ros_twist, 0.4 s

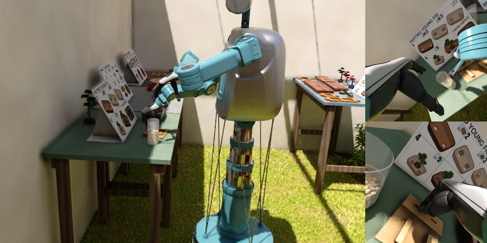R 500 -40 45, 0 -1 -100, 99 -13 0, 0, tips 15 38 125, 17 51 126, 7 44 72. L 395 109 243, 0 0 -100, -100 0 0, 96, tips 15 12 123, 21 -106 124, 4 -106 125. Base. Camera 243 1847 678, 4 -95 -30, -100 -5 4

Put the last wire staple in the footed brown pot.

right_twist: {linear: {x: 0.000, y: 0.000, z: 0.063}, angular: {x: 0.00, y: 0.00, z: 0.00}}
right_gripper: {position: 0.000}
right_thumb: {thumb_x: 0.000, thumb_y: 0.000, thumb_z: 0.000}
right_index: {index_x: 0.000, index_y: 0.000, index_z: 0.000}
right_middle: {middle_x: 0.000, middle_y: 0.000, middle_z: -0.003}
left_twist: {linear: {x: 0.000, y: 0.000, z: 0.000}, angular: {x: 0.00, y: 0.00, z: 0.00}}
left_gripper: {position: 0.096}
left_thumb: {thumb_x: 0.000, thumb_y: 0.000, thumb_z: 0.000}
left_index: {index_x: 0.000, index_y: 0.000, index_z: 0.000}
left_middle: {middle_x: 0.000, middle_y: 0.000, middle_z: 0.000}
cmd_vel: {linear: {x: 0.000, y: 0.000}, angular: {z: 0.000}}
